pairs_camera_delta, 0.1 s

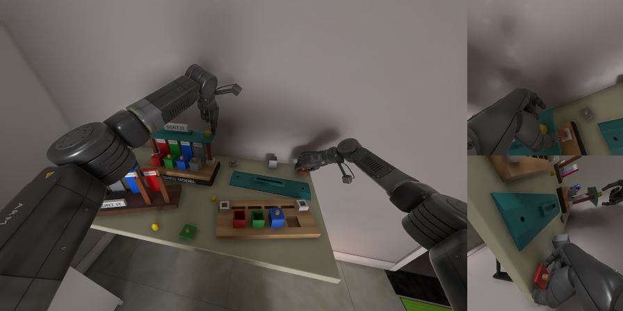R 327 67 743, 4 38 92, -100 -4 6, 32, tips 15 11 124, 15 72 125, 7 43 73, -10 40 65, -21 40 58. L -77 -111 637, 0 82 58, 1 58 -82, 35, tips 15 -12 124, 15 -81 125, 6 -43 74, -10 -40 66, -22 -39 60. Base. Camera 501, 0 -81 -58

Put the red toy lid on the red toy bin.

R: position x=-4 y=-3 z=-5 rotation rx=+0.0 ry=+0.5 rz=+0.5 grip=-8 thumb thumb_x=+0 thumb_y=+7 thumb_z=+0 index index_x=+1 index_y=-2 index_z=+0 middle middle_x=+0 middle_y=+0 middle_z=-3 ring ring_x=+0 ring_y=+0 ring_z=-3 little little_x=+1 little_y=+0 little_z=-2 | L: position x=+0 y=+0 z=+0 grip=-1 thumb thumb_x=+0 thumb_y=-1 thumb_z=+0 index index_x=+0 index_y=+1 index_z=+0 middle middle_x=+0 middle_y=+0 middle_z=+0 ring ring_x=+0 ring_y=+0 ring_z=+0 little little_x=+0 little_y=+0 little_z=+0 | base forward=+0 left=+0 turn_left=+0.0
